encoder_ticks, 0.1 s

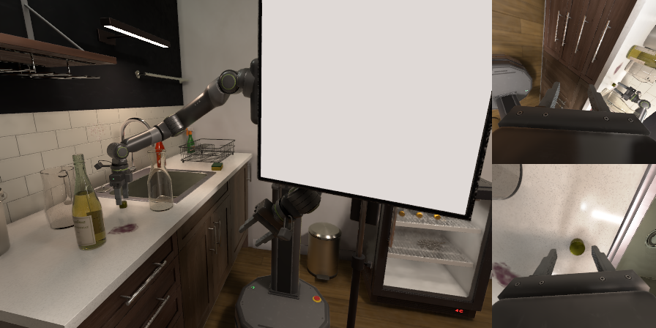R joints -1 57 65 59 -74 -132, 355 -657 951, 2 -3 -100, -94 -35 -1, 68. L joints 35 -7 52 43 -86 17, 548 -38 972, -14 -71 -69, 20 -70 68, 55. Torso joints 936. Camera 1213 132 1359, -94 -26 -24, -26 96 -1
2035,2695,2785,2716,1209,545,68,2441,1969,2643,2540,1069,2236,55,936

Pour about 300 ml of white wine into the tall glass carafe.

2018,2726,2907,2688,1188,627,77,2442,1970,2641,2541,1070,2236,55,936
